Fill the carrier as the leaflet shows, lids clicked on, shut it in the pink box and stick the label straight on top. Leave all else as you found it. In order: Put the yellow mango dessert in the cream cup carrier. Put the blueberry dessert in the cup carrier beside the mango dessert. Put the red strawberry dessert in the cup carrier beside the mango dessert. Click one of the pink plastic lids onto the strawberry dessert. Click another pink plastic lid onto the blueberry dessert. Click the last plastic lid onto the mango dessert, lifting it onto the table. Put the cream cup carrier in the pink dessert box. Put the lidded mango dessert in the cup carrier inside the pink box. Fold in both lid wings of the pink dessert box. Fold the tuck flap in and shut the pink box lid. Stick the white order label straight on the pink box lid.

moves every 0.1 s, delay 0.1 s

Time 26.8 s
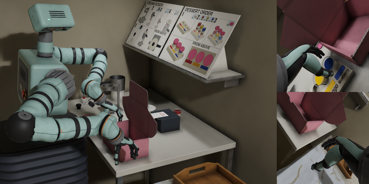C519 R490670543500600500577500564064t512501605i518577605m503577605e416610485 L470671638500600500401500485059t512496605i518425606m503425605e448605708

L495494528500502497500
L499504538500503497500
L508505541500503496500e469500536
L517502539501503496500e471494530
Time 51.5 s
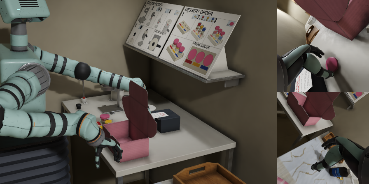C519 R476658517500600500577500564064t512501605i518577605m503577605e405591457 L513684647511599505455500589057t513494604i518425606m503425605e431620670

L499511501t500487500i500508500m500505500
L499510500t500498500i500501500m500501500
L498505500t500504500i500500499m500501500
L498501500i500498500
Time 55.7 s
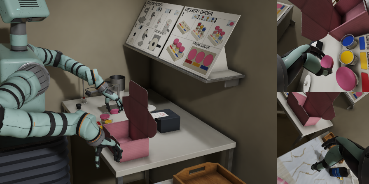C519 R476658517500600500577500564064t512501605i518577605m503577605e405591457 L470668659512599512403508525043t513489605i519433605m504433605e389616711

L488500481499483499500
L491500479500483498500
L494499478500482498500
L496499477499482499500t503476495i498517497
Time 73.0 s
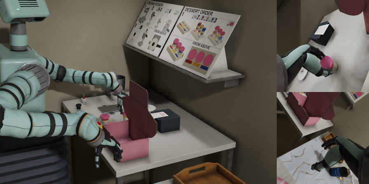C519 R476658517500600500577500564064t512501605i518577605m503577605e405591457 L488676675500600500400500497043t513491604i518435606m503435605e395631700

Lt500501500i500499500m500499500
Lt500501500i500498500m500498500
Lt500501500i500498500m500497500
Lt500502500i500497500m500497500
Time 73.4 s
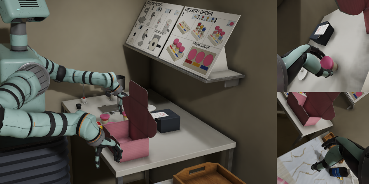C519 R476658517500600500577500564064t512501605i518577605m503577605e405591457 L488677675500600500400500497048t513494604i518433606m503433606e395631700

L499499500t500507500i500491500m500492500
Lt500506500i500491500m500492500
Lt500503500
hold
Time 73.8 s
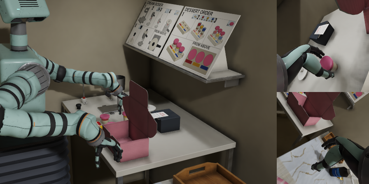C519 R476658517500600500577500564064t512501605i518577605m503577605e405591457 L488677675500600500400500497062t513499604i518424606m503425606e395631700

Lt500499500
Lt500499500
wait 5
L498498500
hold
L499498500
hold
L499496500
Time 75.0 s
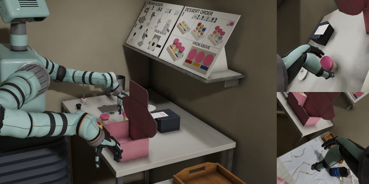C519 R476658517500600500577500564064t512501605i518577605m503577605e405591457 L488677675500600500400500497062t512498604i518424606m503424606e395631700

L497484499
L492473496500499500500
L479476487500497500500
L466485479499495501500
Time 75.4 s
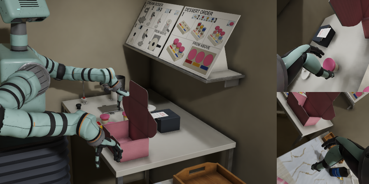C519 R476658517500600500577500564064t512501605i518577605m503577605e405591457 L484668672500600500400500495062t512498604i518424606m503424606e393629703

L462491473499492502500
L463495469500489502500
L467497467500486502500
L470500466499484503500
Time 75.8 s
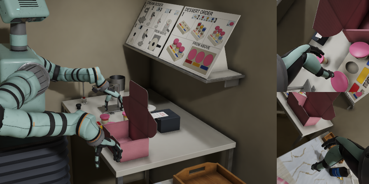C519 R476658517500600500577500564064t512501605i518577605m503577605e405591457 L468666658499600500402499479062t512498604i518424606m503424606e390633702

L469506467499485503500
L470510470499487503500e503519482
L481506482500492502500
L493502494
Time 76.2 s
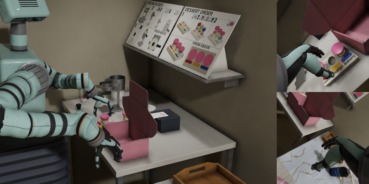C519 R476658517500600500577500564064t512501605i518577605m503577605e405591457 L457669646496600498408495461062t512498604i518424606m503424606e391640695

hold
hold
hold
hold
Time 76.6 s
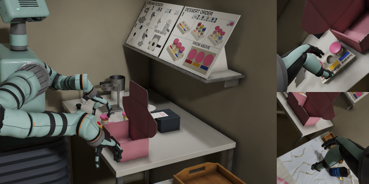C519 R476658517500600500577500564064t512501605i518577605m503577605e405591457 L457669646495600498408495461062t512498604i518424606m503424606e391641694

L498510500
L498522500
L498523501
L498519501
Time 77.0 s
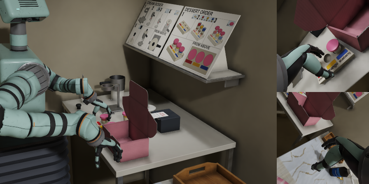C519 R476658517500600500577500564064t512501605i518577605m503577605e405591457 L457677646495600498408495461062t512498604i518424606m503424606e388643694

L499516501
L499515501
L499514500
L499513500
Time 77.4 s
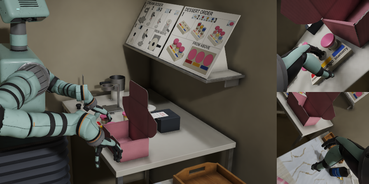C519 R476658517500600500577500564064t512501605i518577605m503577605e405591457 L457685646495600498408495461062t512498604i518424606m503424606e386645693

L499507500
hold
L499499501
L499499501
Lt500497500i500501500m500503500
Lt500495500i500503500m500505500
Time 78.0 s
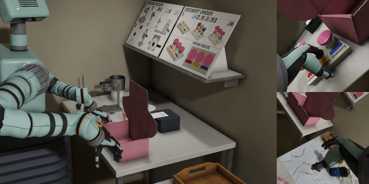C519 R476658517500600500577500564064t512501605i518577605m503577605e405591457 L457687646495600498408495461061t513498604i518424606m503424606e386645693

Lt500495500
Lt500495500i500504500m500505500
Lt500495500i500504500m500505500
Lt500495500i500504500m500505500
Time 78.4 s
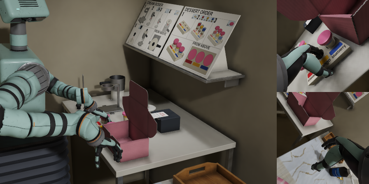C519 R476658517500600500577500564064t512501605i518577605m503577605e405591457 L457687646495600498408495461050t513492604i518428606m503430606e386645693

Lt500496500i500504500m500505500
Lt500496500i500504500m500506500
Lt500496500i500504500m500506500
Lt500496500i500505500m500506500
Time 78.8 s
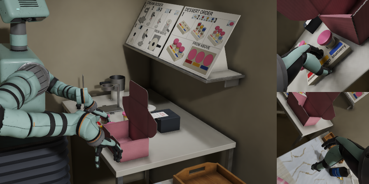C519 R476658517500600500577500564064t512501605i518577605m503577605e405591457 L457687646495600498408495461040t513487604i518433606m503437606e386645693

Lt500501500i500505500m500506500
Li500506500m500506500
Li500506500m500506500
Li500506500m500506500
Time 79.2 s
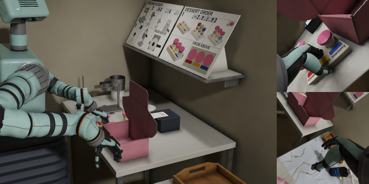C519 R476658517500600500577500564064t512501605i518577605m503577605e405591457 L457687646495600498408495461034t513488605i518439606m503444606e386645693

Li500506500m500506500
Li500507500m500506500
Lt500494500i500503499m500501499
Lt501486498i500505498m500502498
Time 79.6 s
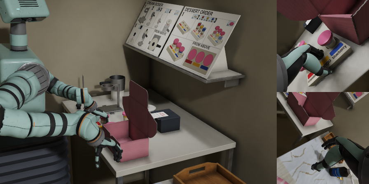C519 R476658517500600500577500564064t512501605i518577605m503577605e405591457 L457687646495600498408495461030t513490605i518445606m503449606e386645693

Lt501479496i499508497m500503497
Lt501480496i499510497m501505497
Lt501481496i499511497m501507498
Li500511497
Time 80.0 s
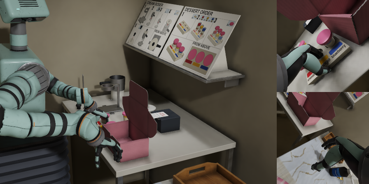C519 R476658517500600500577500564064t512501605i518577605m503577605e405591457 L457687646495600498408495461023t512484604i517446605m504450604e386645693

hold
hold
hold
L499498500499500501500
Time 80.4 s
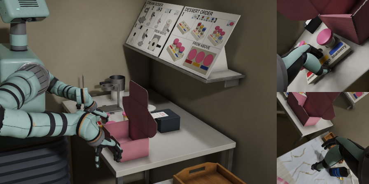C519 R476658517500600500577500564064t512501605i518577605m503577605e405591457 L457687646495600498408495461022t512484604i518448604m504452604e386645693

L498499500498500503500
L498499500498500504500
L498499500499500504500
L498499500499500504500e505497502
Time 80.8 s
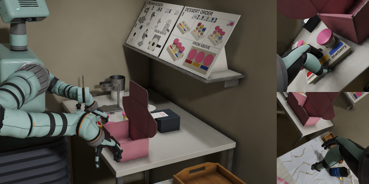C519 R476658517500600500577500564064t512501605i518577605m503577605e405591457 L456687646489599496409488461022t512484604i518448604m504452604e387645692

L499498500498500504500
L499498501
Lt503482496m499503499
L499495500
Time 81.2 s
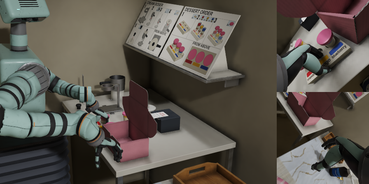C519 R476658517500600500577500564064t512501605i518577605m503577605e405591457 L456687646486599494409484461022t512484604i518448604m504451604e388644693

L499490500
L499478500
L499466501
L499461501
